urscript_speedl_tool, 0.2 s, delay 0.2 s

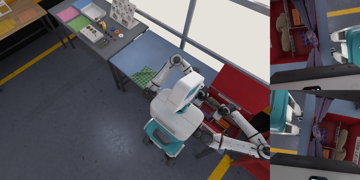R 510 1309 459, -17 97 17, 71 0 70, 3. L 439 1313 532, 10 99 -10, -71 0 -70, 3. Base. Camera 1489, -7 87 48, 100 8 0

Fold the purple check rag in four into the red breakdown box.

speedl(in_tool([-0.033, 0.018, 0.095, 0.14, -0.09, 0.04]), a=5) # right
rq_move(254) # right
speedl(in_tool([0.004, -0.065, 0.076, -0.28, 0.02, -0.04]), a=5) # left
rq_move(244) # left
set_base([0.000, 0.000, 0.00])
